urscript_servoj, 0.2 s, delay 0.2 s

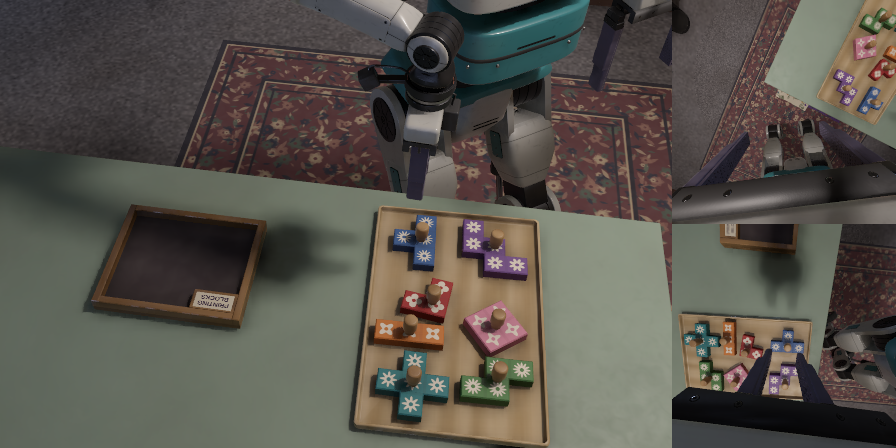R joints -7 115 11 127 -68 78 -13, 327 -352 184, 0 -1 -100, -79 62 0, 44. L joints 114 16 -83 103 116 -98 90, 345 14 282, 0 0 -100, 0 -100 0, 128. Torso joints 342. Base. Camera 1021 -834 1098, -57 28 -77, 44 90 0
servoj([-0.1218, 2.0098, 0.1988, 2.2196, -1.1872, 1.3667, -0.2271]) # right
rq_move(167) # right
servoj([1.9860, 0.2861, -1.4436, 1.7959, 2.0179, -1.7084, 1.5676]) # left
rq_move(0) # left
set_torso([0.342])
set_base([0.000, 0.000, 0.0000])

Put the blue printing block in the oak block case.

servoj([-0.1426, 2.0661, 0.1373, 2.2439, -1.1884, 1.2561, 0.2795]) # right
set_base([0.000, 0.000, -0.0002])
